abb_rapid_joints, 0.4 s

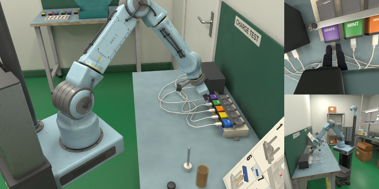R joints -8 46 -30 108 50 14 -27, 611 -154 857, 34 -25 -91, -60 -80 -1, 10. Torso joints 505. Base. Camera -250 -754 1525, 53 65 -54, 76 -65 -3
MoveAbsJ [-8.5,46.0,-29.6,107.6,50.4,14.0,-26.9], vmax, fine, tool0;
g_MoveTo 10.5;
Set_torso [504.8];
Set_base [0.0,0.0,0.0];

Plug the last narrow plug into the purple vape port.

g_MoveTo 25.5;
Set_base [0.1,0.0,0.0];
